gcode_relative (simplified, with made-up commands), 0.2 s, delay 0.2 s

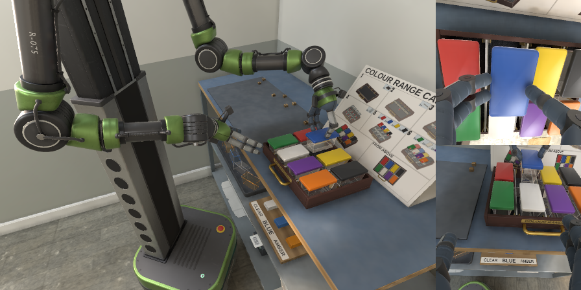R 334 51 128, 68 48 -56, 65 -75 15, 126, tips 0 -75 145, 12 74 147, -12 74 147. L 569 159 124, 8 -11 -99, 60 -79 13, 42, tips 0 30 145, 12 -29 146, -12 -29 146. Base. Camera 513 -628 643, -31 73 -60, 94 33 -9

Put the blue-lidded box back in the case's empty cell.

T2 G91 G1 X0.4 Y0.6 Z-8.0 A0.0 B0.0 C0.0 S27.0
